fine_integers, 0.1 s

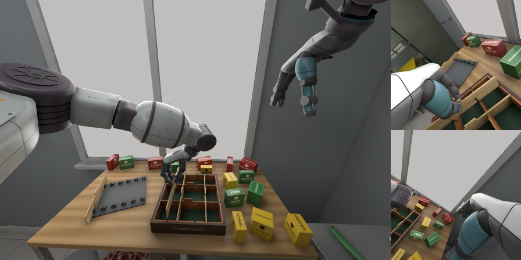R 610 -253 1386, 0 0 -100, 100 0 0, 119, tips 21 -14 152, 30 130 154, 6 130 155. L 705 120 1032, -9 8 -99, -9 -99 -7, 0, tips 22 -47 153, 30 -67 154, 6 -66 155. Base. Head 2 20. Camera 226 3 1443, 94 4 -34, 4 -100 0
60970,-25276,138622,-22206,-22203,19,11900,2128,-1359,15191,2995,12957,15361,573,13025,15452,70479,12016,103221,-30569,1358,1444,0,2199,-4730,15304,3021,-6723,15442,564,-6562,15482,0,0,0,379,3442

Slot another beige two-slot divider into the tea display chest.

60976,-25257,138627,-22205,-22203,19,11900,2124,-1353,15192,2996,12954,15362,572,13023,15453,70481,12015,102621,-30573,1348,1423,0,2327,-6063,14859,2959,-5968,15066,609,-5996,15210,8,-1,-1,379,3442
